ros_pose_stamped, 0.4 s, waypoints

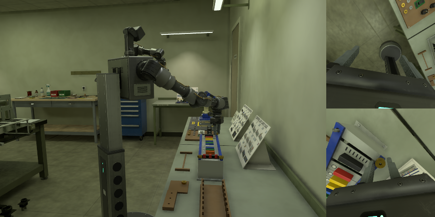R 633 -234 138, 0 0 -100, 98 19 0, 34. L 520 362 478, 0 0 -100, 0 -100 0, 110. Base. Camera -685 -1577 605, 53 84 -15, 84 -54 -2
right_pose: {position: {x: 0.6330, y: -0.2340, z: 0.1376}, orientation: {x: -0.637, y: -0.771, z: 0.000, w: 0.001}}
right_gripper: {position: 0.0341}
left_pose: {position: {x: 0.5205, y: 0.3620, z: 0.4776}, orientation: {x: 1.000, y: 0.000, z: 0.000, w: 0.000}}
left_gripper: {position: 0.1100}
base: {forward: 0.0000, left: 0.0000, turn_left: 0.000}

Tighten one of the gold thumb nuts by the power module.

right_pose: {position: {x: 0.6328, y: -0.2340, z: 0.1376}, orientation: {x: -0.290, y: -0.957, z: -0.001, w: -0.002}}
left_pose: {position: {x: 0.5203, y: 0.3616, z: 0.4779}, orientation: {x: 1.000, y: 0.001, z: 0.000, w: 0.000}}
base: {forward: 0.0000, left: 0.0000, turn_left: -0.001}
